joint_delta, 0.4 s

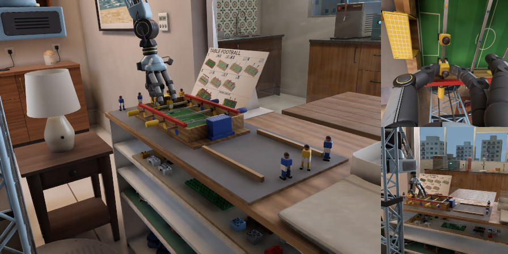R joints -41 55 -24 124 71 13 42, 546 135 109, 1 -12 -99, 7 -99 12, 15, tips 0 -21 175, 30 94 176, 0 17 178, -30 95 176. Torso joints 731. Base. Camera 53 -1098 420, 44 84 -32, 88 -48 -6

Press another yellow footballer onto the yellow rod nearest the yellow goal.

R529515534490521472474486t500519492i500500500m500472487r500500500 B500500500
